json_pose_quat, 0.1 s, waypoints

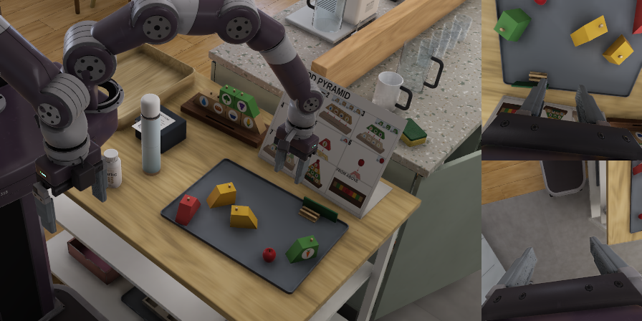R 343 -71 432, 0 0 -100, 0 100 0, 94. L 357 540 136, 0 -9 -100, -100 -5 1, 52. Base. Camera 1055 -531 1284, -47 59 -66, 74 67 7
{"right": {"position": [0.343, -0.071, 0.432], "rotation": [0.001, 0.000, -1.000, 0.001], "gripper": 0.094}, "left": {"position": [0.357, 0.540, 0.136], "rotation": [0.033, 0.724, -0.688, 0.029], "gripper": 0.052}, "base": [0.000, 0.000, 0.000]}

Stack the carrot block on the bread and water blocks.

{"right": {"rotation": [0.001, 0.000, -1.000, 0.000]}, "left": {"position": [0.409, 0.508, 0.120], "rotation": [0.018, 0.625, -0.780, 0.014]}, "base": [0.000, 0.000, 0.001]}
